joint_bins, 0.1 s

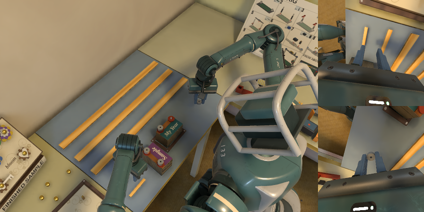R joints 122 53 -108 127 -71 86 -59, 345 -192 88, 1 -1 -100, 77 64 0, 22. L joints 131 60 -119 126 -71 85 -30, 352 240 85, 0 0 -100, 100 0 0, 32. Torso joints 249. Base. Camera 22 549 1055, 36 -50 -79, -79 -61 3

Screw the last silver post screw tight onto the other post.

124 118 134 120 131 129 95 37 128 128 128 128 128 128 128 74 128 128 128 128
